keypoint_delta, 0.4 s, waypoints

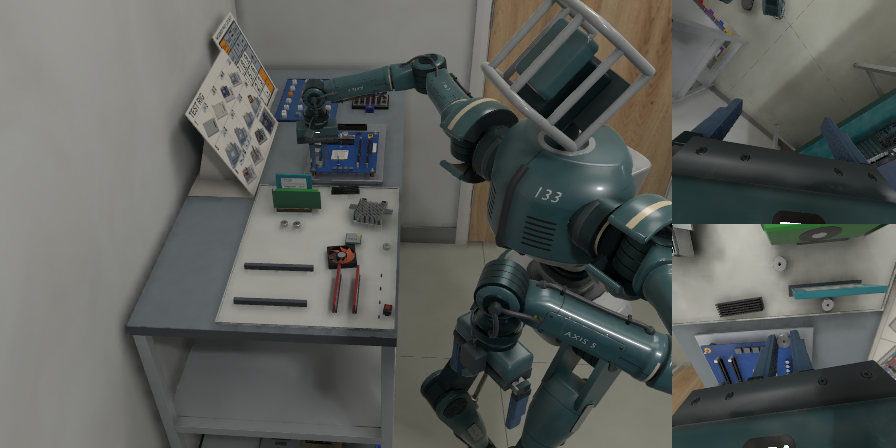R -88 981 1542, 0 100 -1, -100 0 -6, 19. L 190 802 612, 0 100 0, 49 0 -87, 110. Base. Camera 1916, -3 62 79, 100 4 0

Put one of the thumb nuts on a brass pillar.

R481509537481500503518500502 L500500500 B500500500
